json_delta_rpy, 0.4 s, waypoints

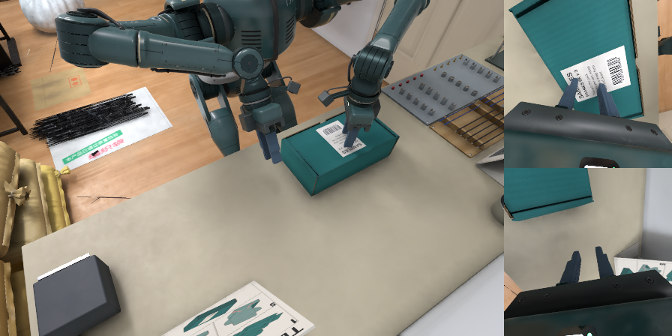R 460 -199 141, 52 0 -85, 85 0 52, 28. L 478 20 103, 0 0 -100, -82 58 0, 36. Base. Camera 819 -449 666, -53 29 -80, 50 87 -1

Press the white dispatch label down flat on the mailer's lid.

{"right": {"position": {"x": 13.2, "y": -21.3, "z": 4.0}, "rotation": {"roll": -0.3, "pitch": 3.2, "yaw": 0.0}}, "left": {"position": {"x": -41.7, "y": -0.2, "z": 5.8}, "rotation": {"roll": 0.0, "pitch": 0.1, "yaw": 0.0}}, "base": {"forward": -0.1, "left": 0.0, "turn_left": 0.0}}
